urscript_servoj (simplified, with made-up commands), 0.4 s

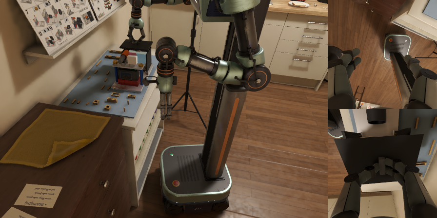R joints -15 49 111 45 -87 32, 366 -421 201, 5 -2 -100, 96 -27 5, 7, tips 0 -13 144, 12 12 146, -12 12 146. L joints -28 8 139 7 -110 96, 252 252 222, 0 0 -100, 0 -100 0, 100, tips 0 60 146, 12 -58 147, -12 -58 147. Torso joints 900. Base. Camera 330 958 789, -8 -77 -63, -100 9 2
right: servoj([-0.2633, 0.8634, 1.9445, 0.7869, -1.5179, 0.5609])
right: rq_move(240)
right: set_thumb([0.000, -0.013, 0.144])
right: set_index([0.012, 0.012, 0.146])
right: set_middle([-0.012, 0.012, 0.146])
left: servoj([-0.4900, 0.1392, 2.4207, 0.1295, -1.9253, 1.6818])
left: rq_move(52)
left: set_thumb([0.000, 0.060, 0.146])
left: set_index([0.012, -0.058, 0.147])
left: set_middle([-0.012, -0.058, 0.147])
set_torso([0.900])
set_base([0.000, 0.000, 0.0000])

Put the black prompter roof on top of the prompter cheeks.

right: servoj([-0.2428, 0.7693, 1.9744, 0.7071, -1.5832, 0.5546])
right: rq_move(255)
right: set_thumb([0.000, 0.017, 0.125])
right: set_index([0.012, -0.013, 0.133])
right: set_middle([-0.012, -0.013, 0.133])
left: set_thumb([0.000, 0.059, 0.145])
set_base([0.000, 0.000, -0.0005])
